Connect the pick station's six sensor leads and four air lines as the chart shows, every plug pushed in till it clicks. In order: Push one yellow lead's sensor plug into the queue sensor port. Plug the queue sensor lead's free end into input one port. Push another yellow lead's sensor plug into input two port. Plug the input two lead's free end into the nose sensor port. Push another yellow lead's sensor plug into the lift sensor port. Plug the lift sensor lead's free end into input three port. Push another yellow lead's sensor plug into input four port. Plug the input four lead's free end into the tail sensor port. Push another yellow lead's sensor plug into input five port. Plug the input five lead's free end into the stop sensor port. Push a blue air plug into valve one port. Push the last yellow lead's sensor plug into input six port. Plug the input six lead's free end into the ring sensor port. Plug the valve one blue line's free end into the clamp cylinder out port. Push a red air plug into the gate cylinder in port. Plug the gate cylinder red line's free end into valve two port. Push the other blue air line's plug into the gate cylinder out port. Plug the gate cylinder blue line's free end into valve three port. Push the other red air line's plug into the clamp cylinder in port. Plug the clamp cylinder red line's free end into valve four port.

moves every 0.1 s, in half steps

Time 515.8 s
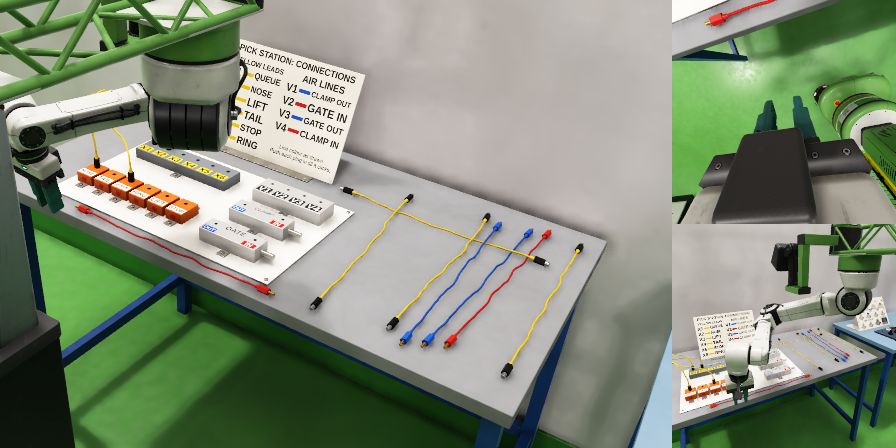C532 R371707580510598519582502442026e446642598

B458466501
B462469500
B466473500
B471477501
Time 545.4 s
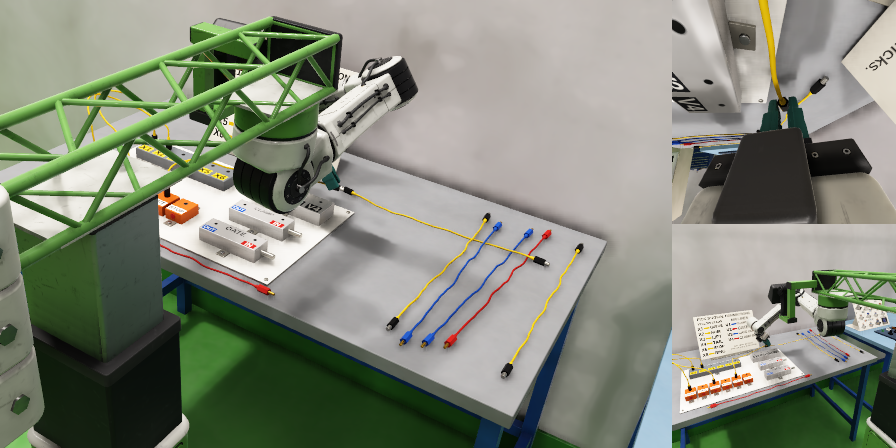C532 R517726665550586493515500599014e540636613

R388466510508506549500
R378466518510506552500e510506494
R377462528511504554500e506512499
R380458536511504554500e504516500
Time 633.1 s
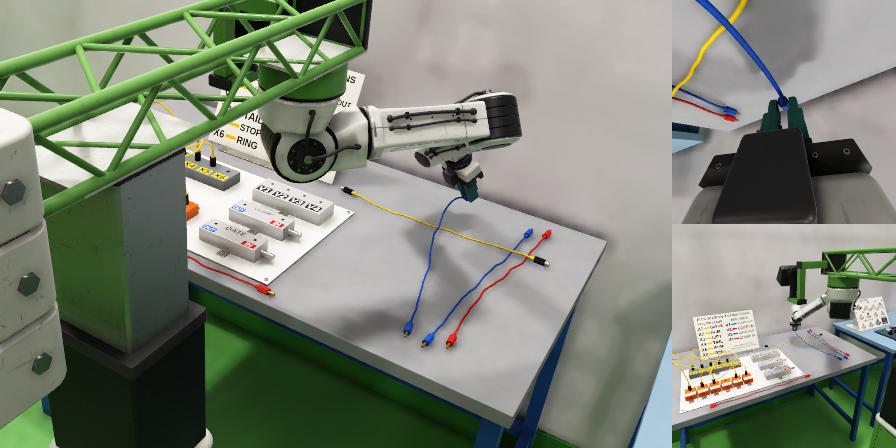C532 R602724659538589525446499584014e582632568

R370478527473528548500
R364478513475522552500
R362476502476518554500e477496539
R363474499477516555500e479504535
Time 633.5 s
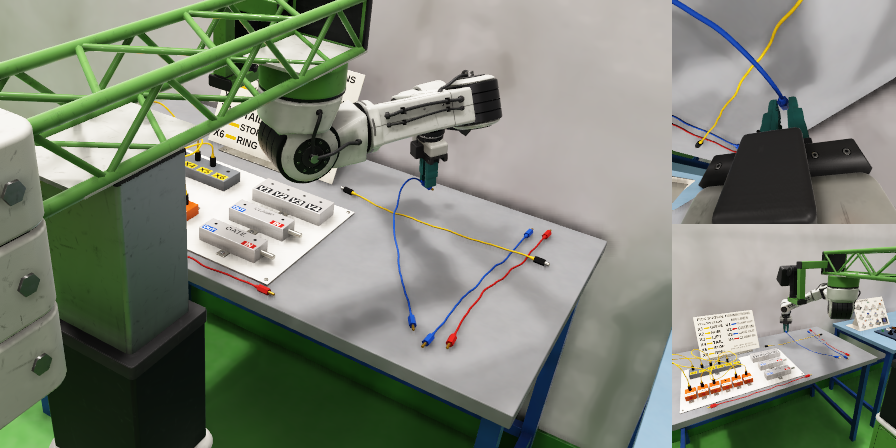C532 R574719662507600503462500593014e576629580

R361472500478514557500
R362474497480514558500
R362476497483514558500
R363474499485514557500e488538516
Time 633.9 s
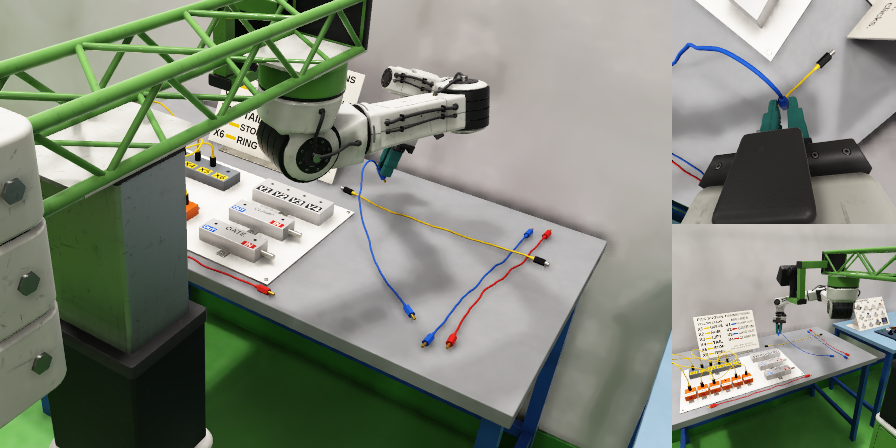C532 R545713662466594491472500596014e573635585

R363474499485514557500e490540511
R363474499487516556500e491550508
R363478499490520550500e496552498
R363480504495524540500e499540494
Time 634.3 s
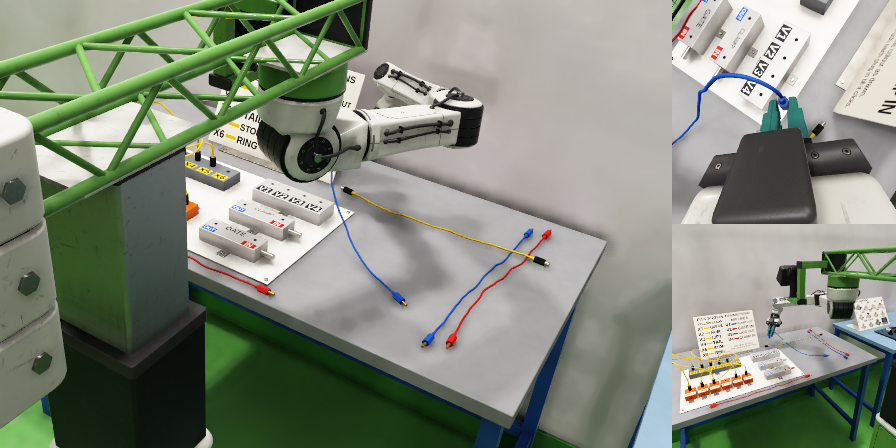C532 R519709661436576488482500598014e571644586

R365488507498530524500e502522492
R373494509499536510500e502494499
R389512509501536497500e495472512
R411526510501532490500e484458528
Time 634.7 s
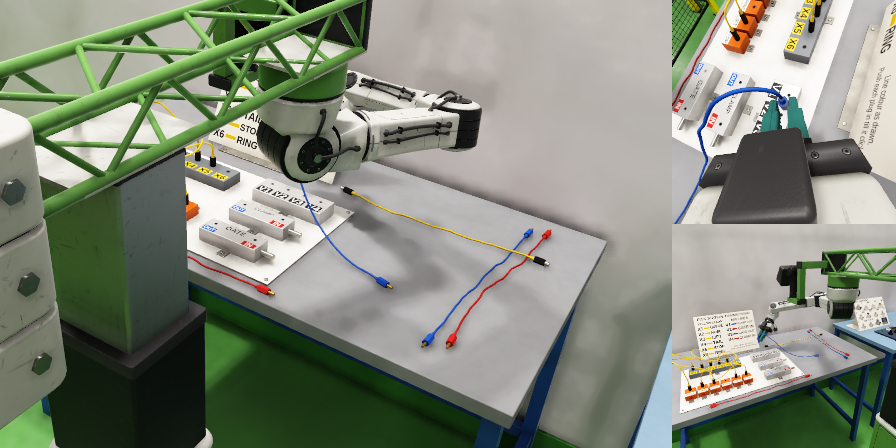C532 R489708663426567505506500600014e571644587

R437536507499524491500e480466530
R463542503500516493500e482484524
R485540502e489500513
R494532501
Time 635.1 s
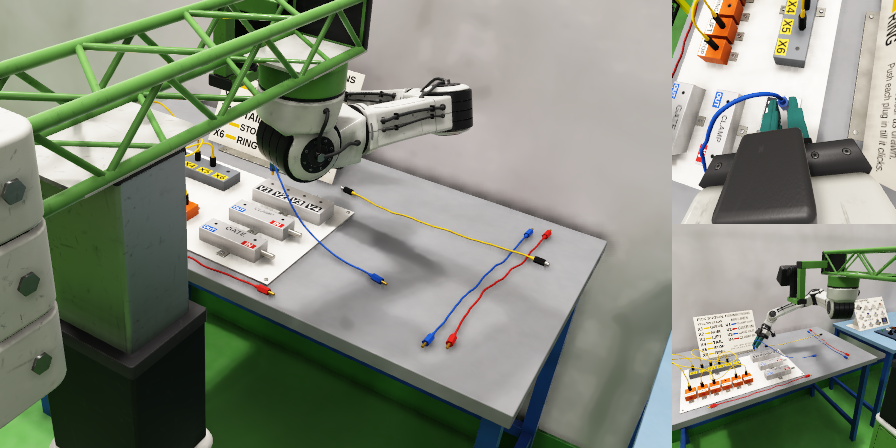C532 R480716664430571513518500598014e567640592

R501520502500502500500
R500510500
hold
hold
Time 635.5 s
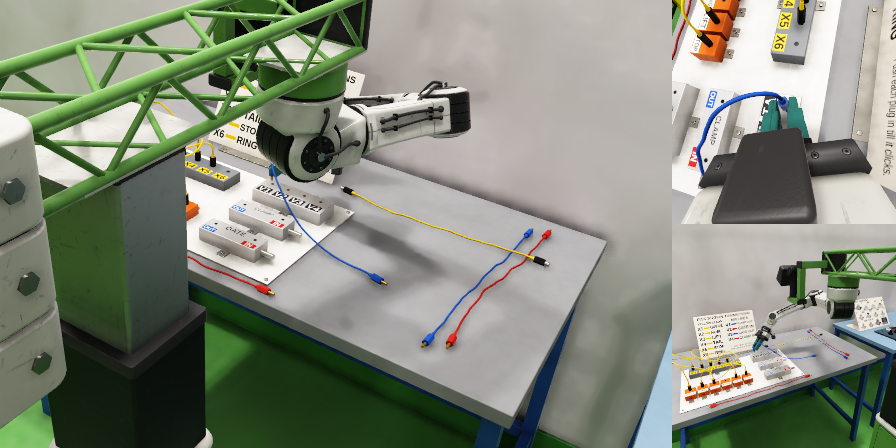C532 R480719664431571514519500598014e567641593

hold
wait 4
R503504501499500503500
R504510500
R503512501
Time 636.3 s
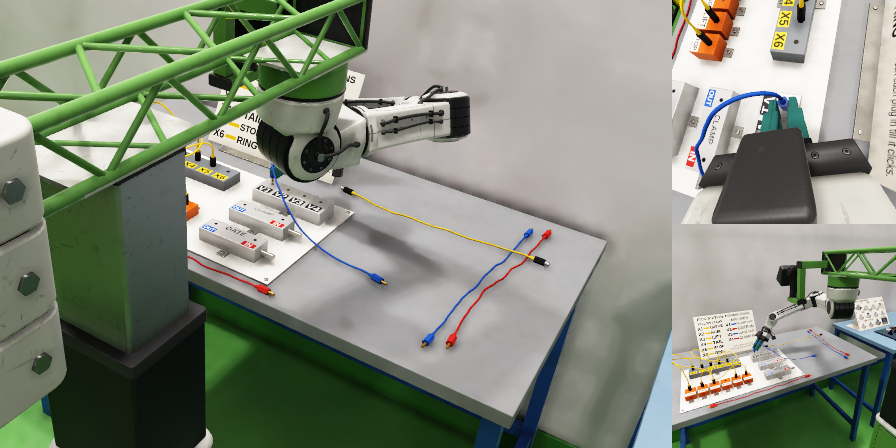C532 R481721664430570513519500598014e567643592

R501508502
R500508500
R500508500
R500508500
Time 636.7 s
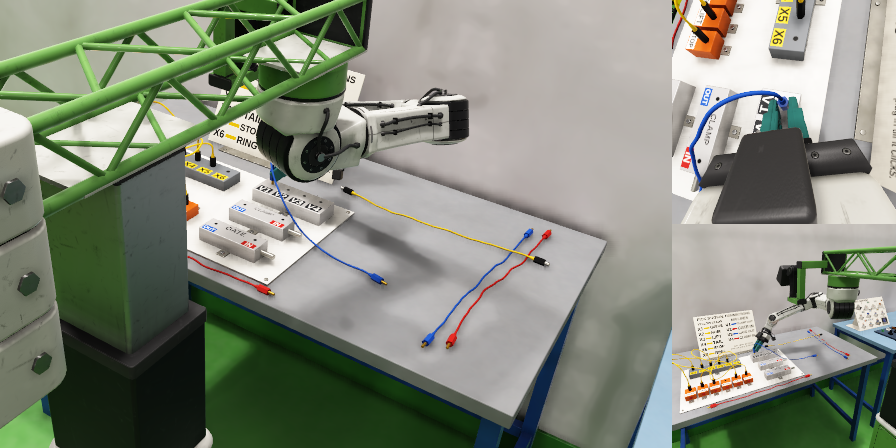C532 R481722664430570513519500598014e567645592

R500508500
hold
hold
hold
R500512500
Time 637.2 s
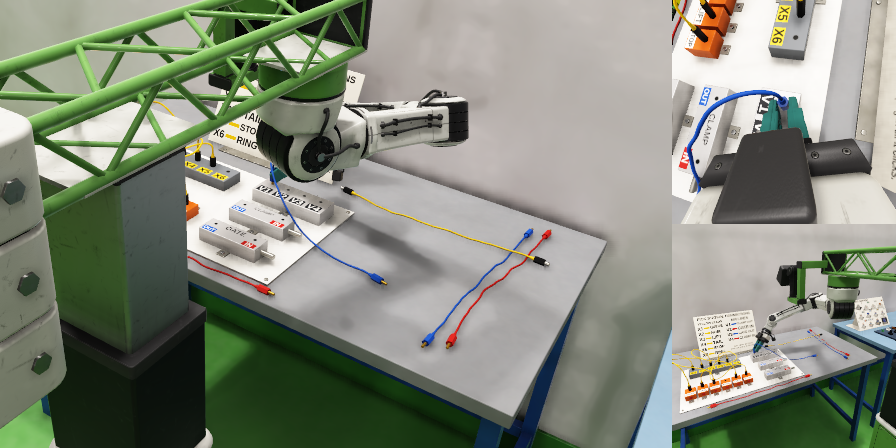C532 R481723664429570513519500598014e567646592

R500520500
R500526500
R500526500e492512507
R499524498e494506506
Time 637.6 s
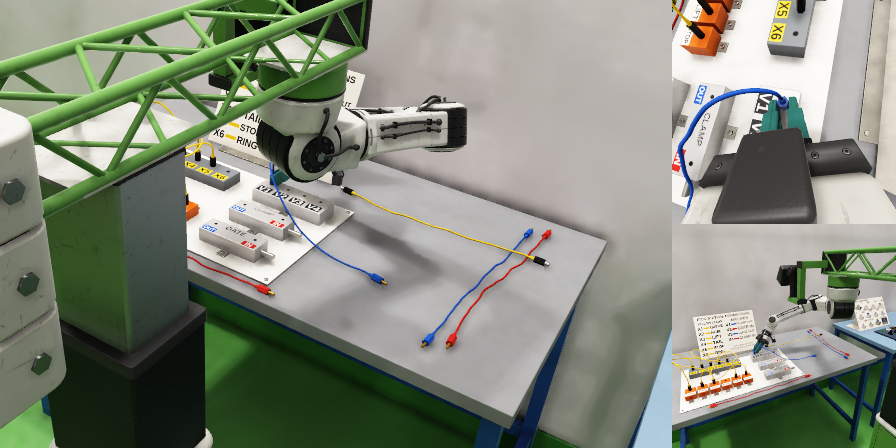C532 R481726664428568514519500598014e566649592

R499516498e493500509
R500510500e495492507
R500504500e497488506
R499500498e497490506
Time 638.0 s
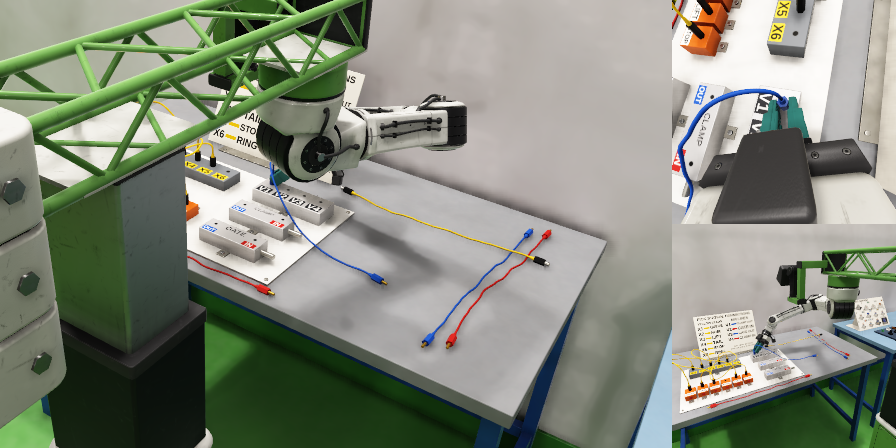C532 R481726664429569514519500598014e566648592

R500496500e497490506
Re499490503
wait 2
R500496500500500500511
hold
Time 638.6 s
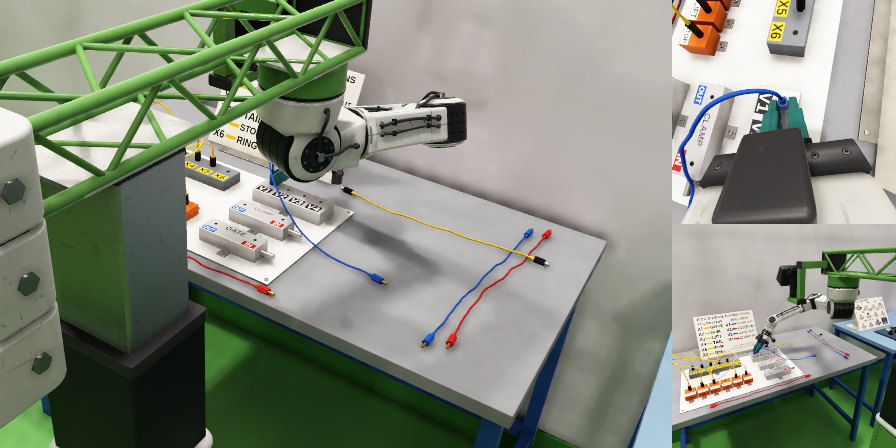C532 R481726664430570513519500598014e566647593

hold
hold
hold
R501500497
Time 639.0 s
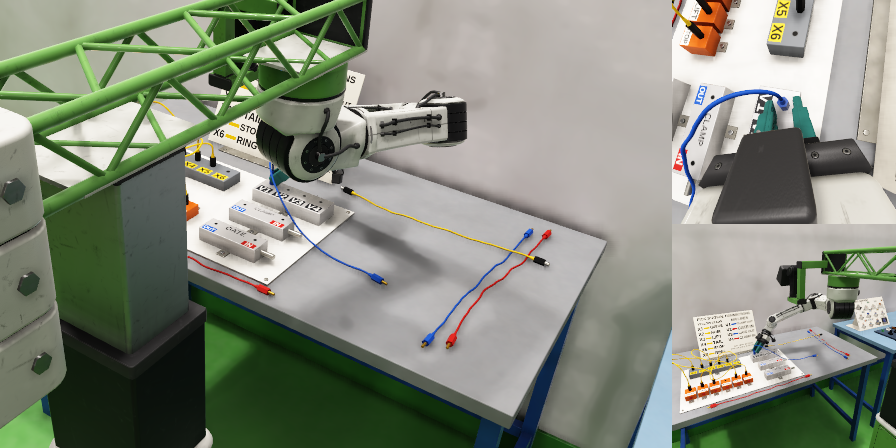C532 R481725664430570514519500598025e566647593

hold
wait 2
R504496500
R512488497
R526474494
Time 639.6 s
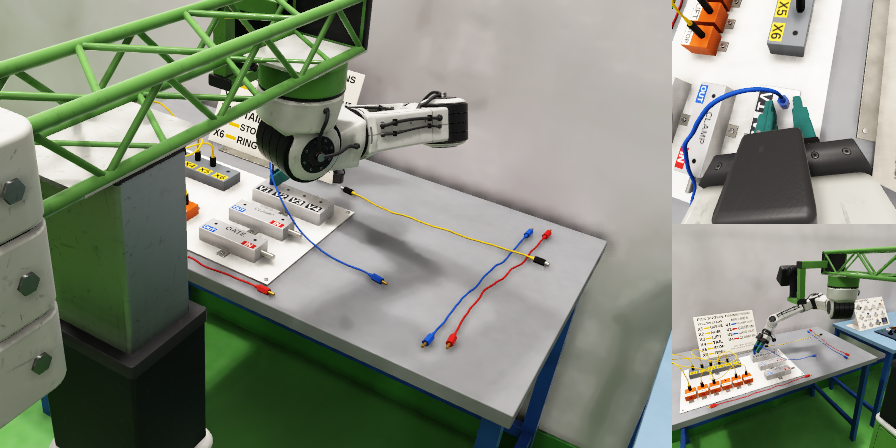C532 R482724664430570514519500598025e567646592

R540460493499500498500
R558444489499502494500e530446468
R573430485498504489500
R585420483497506483500
